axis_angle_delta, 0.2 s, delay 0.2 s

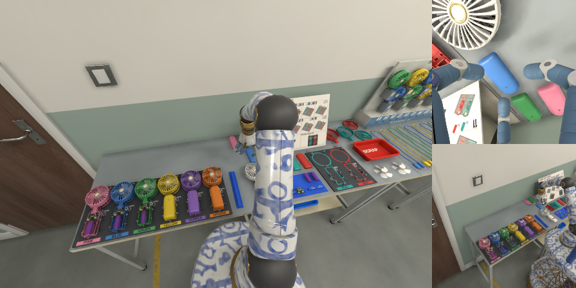R 552 -151 73, -1 -14 -99, 90 42 -7, 54, tips 0 -35 135, 31 17 137, -30 17 137. Base. Camera 19 134 730, 68 -14 -72, -20 -98 0

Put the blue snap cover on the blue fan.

position: 2.7 -4.4 -2.6; rotation: -0.38 -0.04 0.92 3.8; gripper: 5.4; thumb: 0.0 0.0 0.0; index: 0.0 0.0 0.0; middle: 0.0 0.0 0.0
base: 0.0 0.0 0.0
